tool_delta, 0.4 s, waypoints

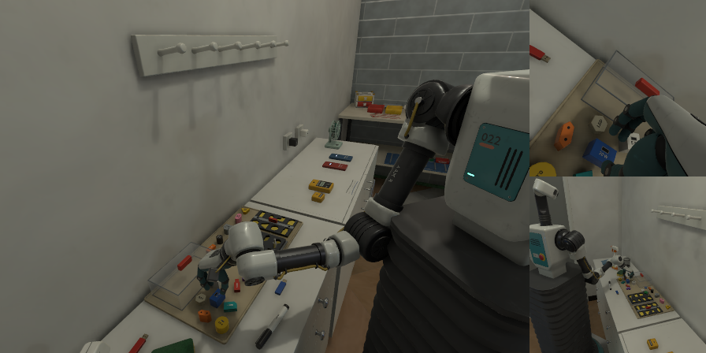R -154 602 529, 0 100 0, -87 0 49, 32, tips 15 23 124, 24 70 125, 6 70 125, -10 40 66, -21 39 60. Base. Camera 1487, -1 45 89, 100 3 0

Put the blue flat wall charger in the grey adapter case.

R499500526500500500504t500498500i500502500m500502500r500500500l500500500 B500500500
